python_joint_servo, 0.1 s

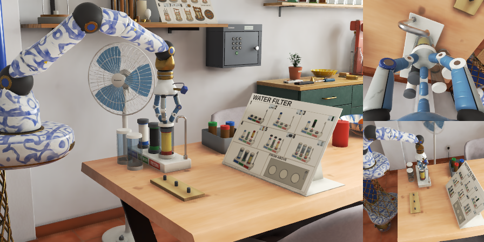R joints 17 49 55 89 -44 65 -155, 550 156 186, 1 0 -100, -92 -38 -1, 23, tips 0 -19 146, 17 10 146, -17 11 146. Torso joints 546. Base. Camera 671 -1497 519, -4 98 -20, 100 4 0
arm.servo_j([0.298, 0.863, 0.961, 1.551, -0.763, 1.132, -2.703])
arm.gripper.move(0.023)
arm.move_thumb(0.000, -0.019, 0.146)
arm.move_index(0.017, 0.010, 0.146)
arm.move_middle(-0.017, 0.011, 0.146)
torso.move(0.546)
base.move(0.000, 0.000, 0.000)

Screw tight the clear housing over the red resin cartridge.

arm.servo_j([0.244, 0.832, 0.854, 1.549, -0.683, 1.085, -2.292])
arm.gripper.move(0.024)
arm.move_thumb(0.000, -0.021, 0.147)
arm.move_middle(-0.018, 0.010, 0.147)
torso.move(0.544)
